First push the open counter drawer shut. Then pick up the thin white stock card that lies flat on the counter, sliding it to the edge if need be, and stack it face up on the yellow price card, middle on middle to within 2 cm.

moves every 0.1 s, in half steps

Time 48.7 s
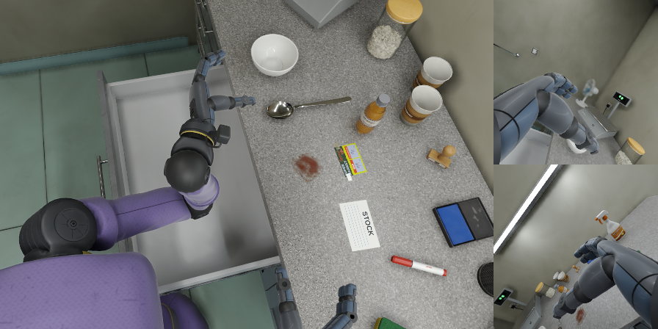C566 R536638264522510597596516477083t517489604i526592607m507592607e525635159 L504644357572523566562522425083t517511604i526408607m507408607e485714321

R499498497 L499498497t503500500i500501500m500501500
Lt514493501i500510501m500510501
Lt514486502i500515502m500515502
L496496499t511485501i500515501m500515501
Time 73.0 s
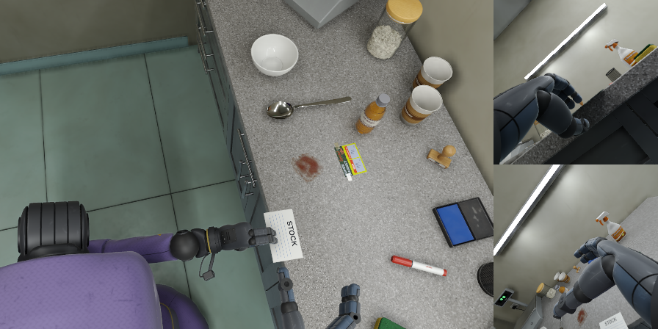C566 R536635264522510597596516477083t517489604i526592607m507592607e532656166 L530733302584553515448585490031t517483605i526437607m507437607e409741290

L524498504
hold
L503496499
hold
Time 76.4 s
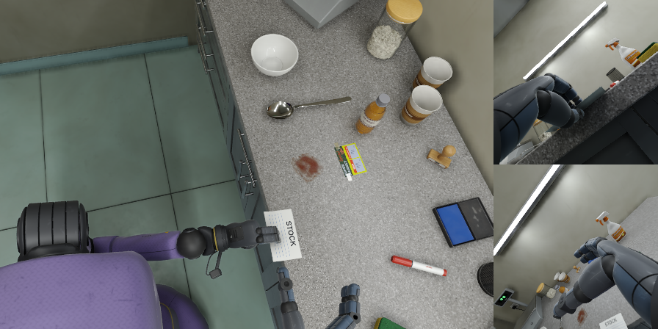C566 R536635264522510597596516477083t517489604i526592607m507592607e532656166 L534731303583553515448585490000t517464604i526451606m507451606e413742293

L503476499
L503466503
L506460508
L513448519
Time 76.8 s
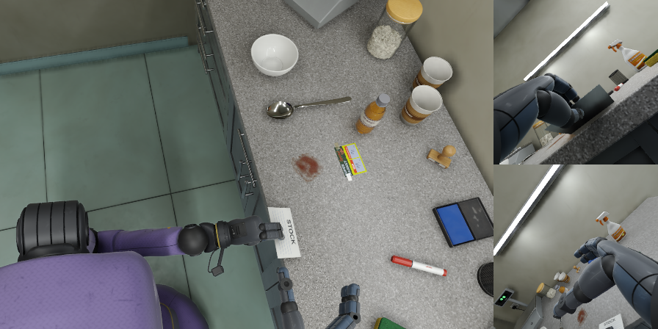C566 R536635264522510597596516477083t517489604i526592607m507592607e532656166 L535723304583553515448585490000t517464604i526451606m507451606e415742297

L521436532e546494572
L533436547e558488582
L545450561500498500500e565482580
L554468572499496502500
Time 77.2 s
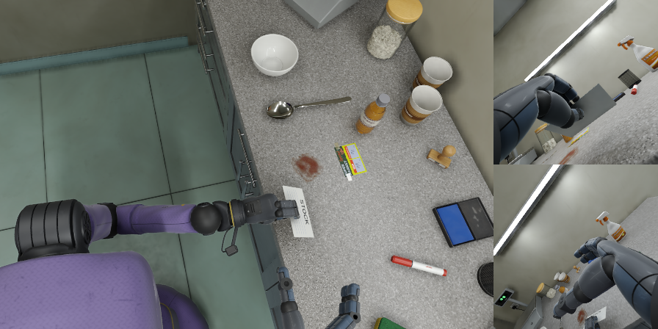C566 R536636264522510597596516477083t517489604i526592607m507592607e532656166 L544712316583554516447584490000t517464604i526451606m507451606e427740313

L561484577499496504500
L565494578
L565498580501496503500
L565498580501496504500
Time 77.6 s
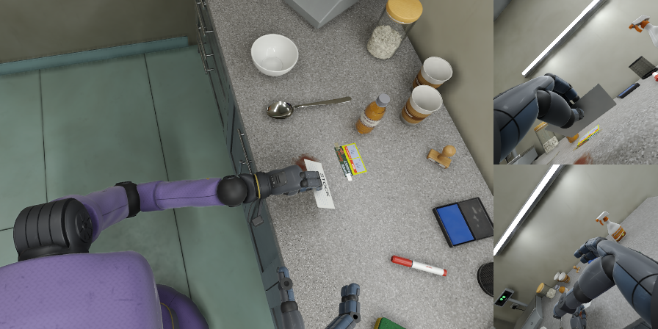C566 R536636264522510597596516477083t517489604i526592607m507592607e532656166 L557711332581555518446583488000t517464604i526451606m507451606e439734326

L565498578501496504500
L562498575499496504500
L556498567499498504500
L546496553501498503500
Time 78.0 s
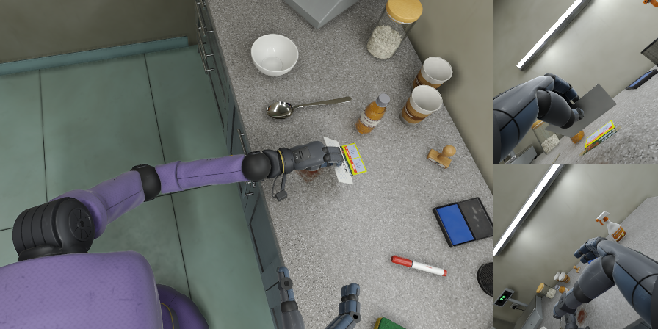C566 R536636264522510597596516477083t517489604i526592607m507592607e532656166 L572711351579558520444581486000t517464604i526451606m507451606e451725334

L530496537
L515498519500498500500
L504496506
hold
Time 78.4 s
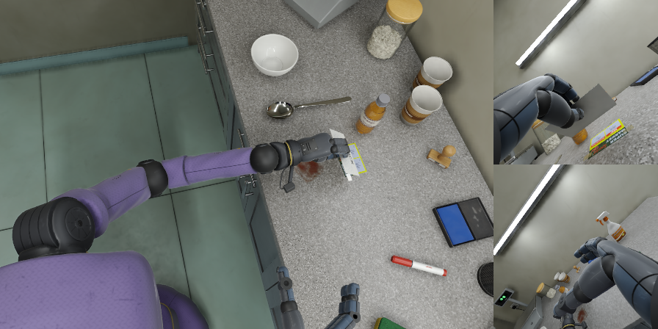C566 R536636264522510597596516477083t517489604i526592607m507592607e532656166 L575711355579558521444581485000t517464604i526451606m507451606e456722336

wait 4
L499496496i500503499
hold
hold
Lm500501499
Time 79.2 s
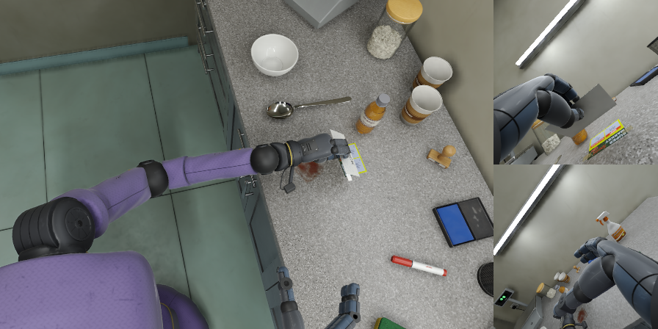C566 R536636264522510597596516477083t517489604i526592607m507592607e532656166 L575711355579558521444581485000t517464604i526451606m507451606e456722336

hold
L501498498
L510504501t501498500
L522512505
L535520509499502502500
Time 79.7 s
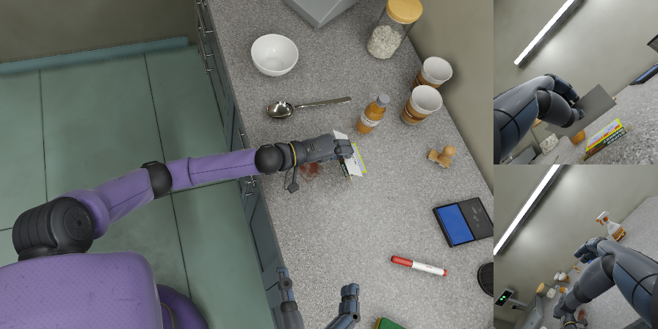C566 R536636264522510597596516477083t517489604i526592607m507592607e532656166 L579713356579558520444581485000t517464605i526451606m507451606e458721335

L543526510t500497499
L535526509i500503499
L522526503502500501500
L510522501
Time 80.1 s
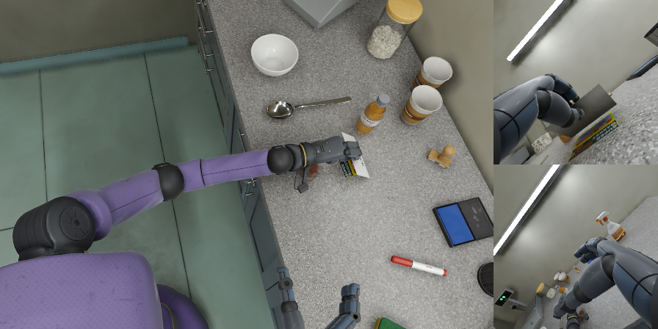C566 R536636264522510597596516477083t517489604i526592607m507592607e532656166 L585719358578559520443581485000t517464605i526451606m507451606e466719333

L504518499
L503510499
hold
hold
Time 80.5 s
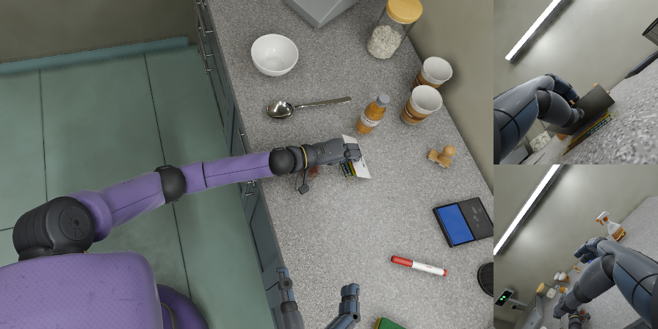C566 R536635264522510597596516477083t517489604i526592607m507592607e532656166 L586722359578559520443581485000t517464605i526451606m507451606e467719331

hold
hold
hold
L496496499
hold
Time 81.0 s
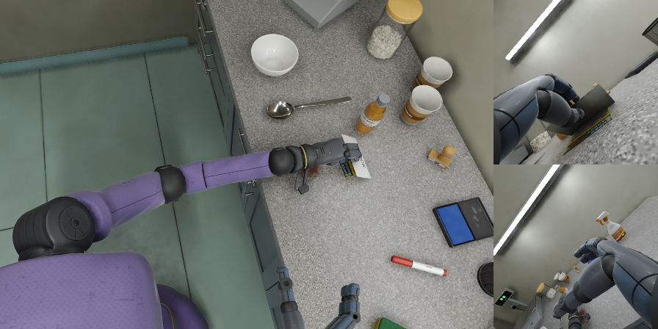C566 R536636264522510597596516477083t517489604i526592607m507592607e532656166 L586722359578559520443581485000t517464605i526451606m507451606e467719332

L498496499
hold
hold
Lt500498500
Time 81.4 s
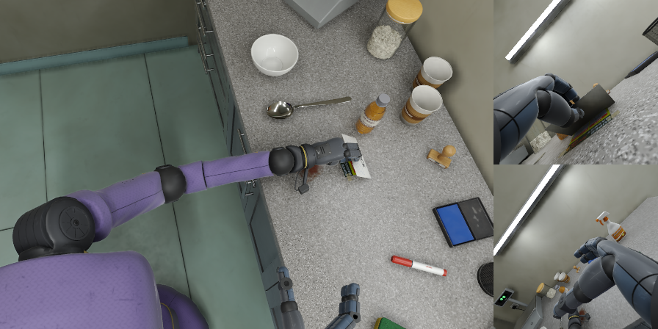C566 R536636264522510597596516477083t517489604i526592607m507592607e532656166 L586722359578559520443581485000t517464605i526451606m507451606e467719332

Lt500499500i500501500
Lt500501500i500499500m500499500
Lt500503500i500496500m500496500
Lt500505500i500494500m500494500
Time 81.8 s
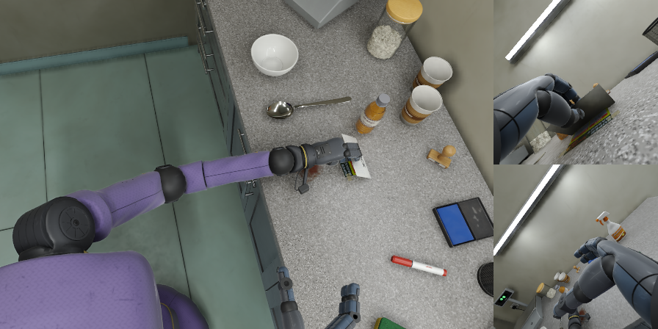C566 R536636264522510597596516477083t517489604i526592607m507592607e532656166 L586722359578559520443581485000t517465605i526450606m507450606e467719332

Lt500519500i500484500m500487500
Lt500522500i500482500m500483500
Lt500519500m500486500
Li500492500
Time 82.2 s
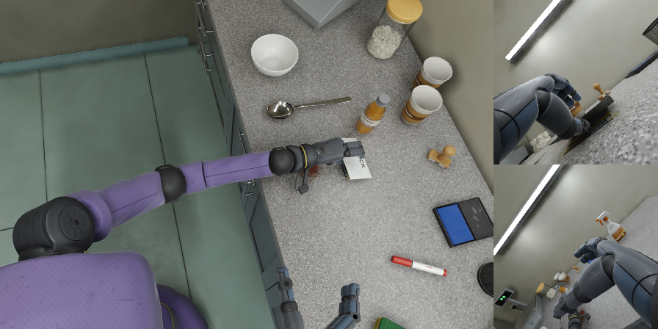C566 R536636264522510597596516477083t517489604i526592607m507592607e532656166 L586722359578559520443581485036t517485605i526433606m507433606e467719332

hold
hold
hold
L496496499
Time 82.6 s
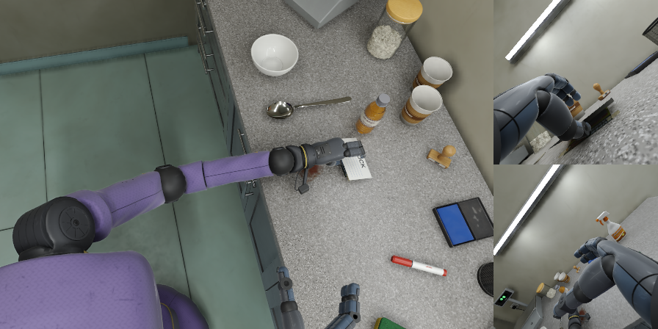C566 R536636264522510597596516477083t517489604i526592607m507592607e532656166 L586722359578559520443581485043t517489605i526430606m507430606e467719332

L489498496
L483500494
L479500493
L477502494
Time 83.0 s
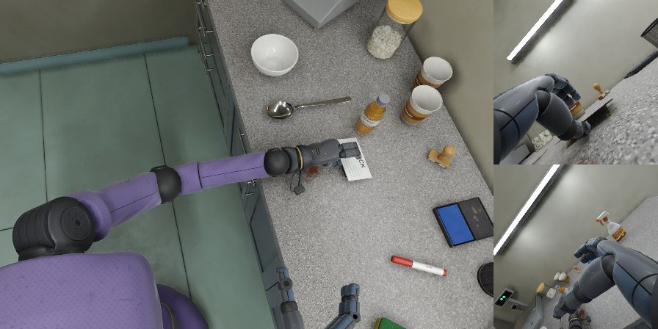C566 R536635264521510597596516477083t517489604i526592607m507592607e532656166 L583723358578559520443581486043t517488605i526430606m507430606e464721332

L477504494
L475502492t500502500
L468498490
L457490490t500505501
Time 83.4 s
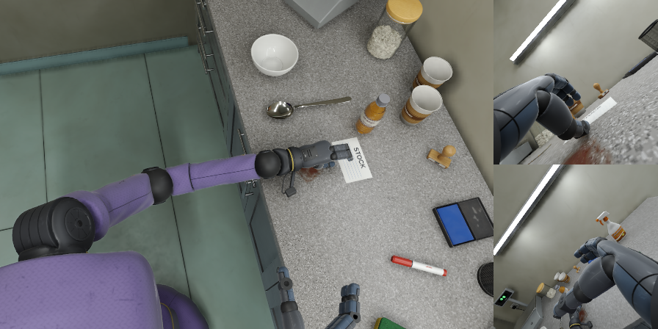C566 R536636264521510597596516477083t517489604i526592607m507592607e532656166 L578723357578559520443581486041t517487605i526430606m507430606e458724332

L451472490
L447452489t500504501
L442436485498498499500t499500500
L439428487t500499499
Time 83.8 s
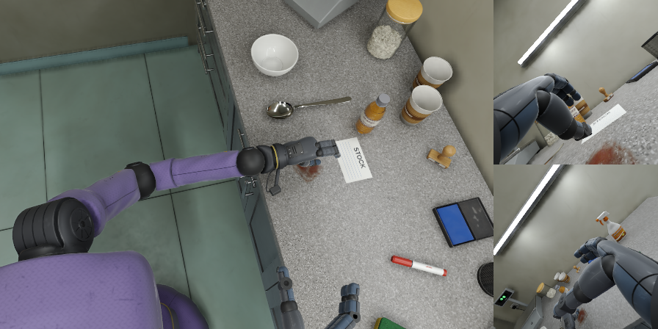C566 R536635264521510597596516477083t517489604i526592607m507592607e532656166 L565713354578559520443581485045t517491606i526430606m507430606e448725336

L445430488
L453440489t500499500e469482530
L465456491e477484524
L477472493
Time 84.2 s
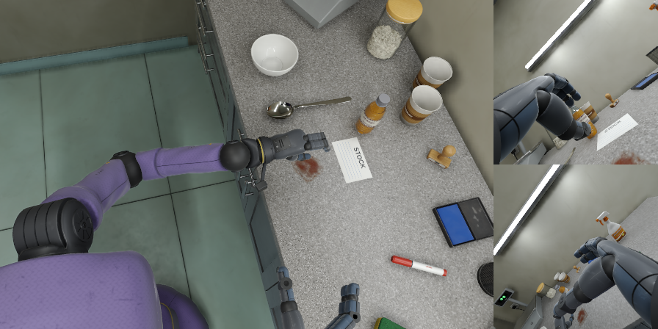C566 R536636264521510597596516477083t517489604i526592607m507592607e532656166 L557702351578559520443581485044t517490606i526430606m507430606e440722342

L487484496
hold
hold
hold
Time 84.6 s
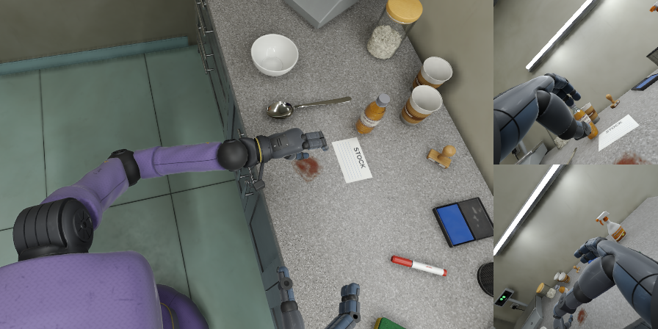C566 R536636264522510597596516477083t517489604i526592607m507592607e532656166 L556701351578559520443580485044t517490606i526430606m507430606e439722342

hold
hold
hold
hold
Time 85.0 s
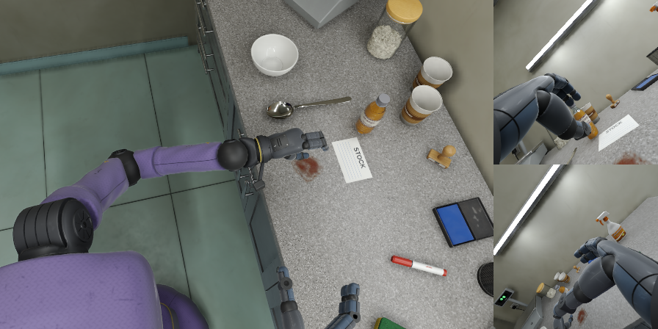C566 R536635264522510597596516477083t517489604i526592607m507592607e532656166 L556701351578559520443581485044t517490606i526430606m507430606e439722342

hold
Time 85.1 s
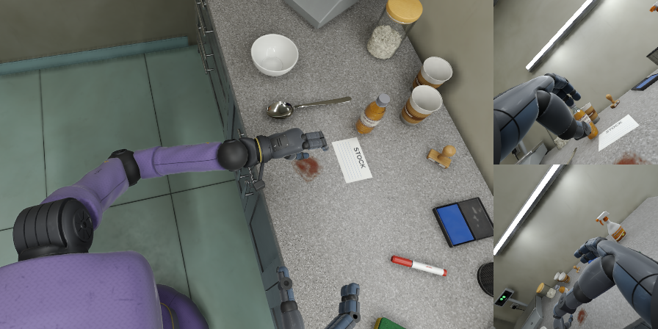C566 R536635265521510597596516477083t517489604i526592607m507592607e532656166 L556701351578559520443581485044t517490606i526430606m507430606e439722342

hold
hold
hold
hold
hold
hold
hold
hold
hold
hold
hold
hold
hold
L499496497
done
